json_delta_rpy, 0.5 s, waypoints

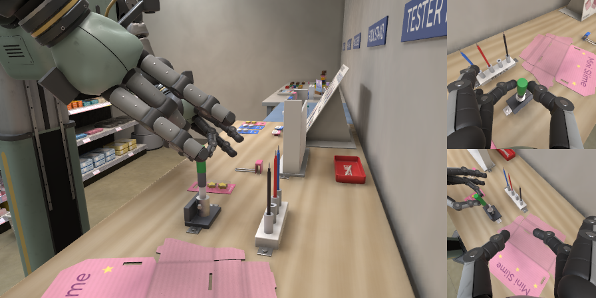R 618 -362 1053, 30 58 -76, 89 -45 1, 39, tips 0 -29 145, 23 101 131, 0 28 146, -23 103 129. L 552 -160 960, 66 -46 -59, -58 -81 -2, 16, tips 0 19 144, 23 -77 145, 0 -15 147, -23 -78 145. Camera 838 -689 1134, -39 88 -27, 92 40 -3

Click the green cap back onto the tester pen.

{"right": {"position": {"x": 0.0, "y": 0.1, "z": -0.2}, "grip": 0.32, "thumb": {"thumb_x": 0.0, "thumb_y": 0.1, "thumb_z": -0.6}, "index": {"index_x": 0.0, "index_y": 2.0, "index_z": -1.6}, "middle": {"middle_x": 0.0, "middle_y": 0.3, "middle_z": 0.1}, "ring": {"ring_x": 0.0, "ring_y": -0.8, "ring_z": 0.8}}, "left": {"position": {"x": -25.5, "y": 17.8, "z": 41.7}, "rotation": {"roll": 0.1, "pitch": 0.0, "yaw": 0.0}, "grip": 0.40, "thumb": {"thumb_x": 0.0, "thumb_y": 18.4, "thumb_z": 0.9}, "index": {"index_x": 0.0, "index_y": -21.4, "index_z": -13.1}, "middle": {"middle_x": 0.0, "middle_y": -18.2, "middle_z": -1.0}, "ring": {"ring_x": 0.0, "ring_y": -19.4, "ring_z": -12.1}}}
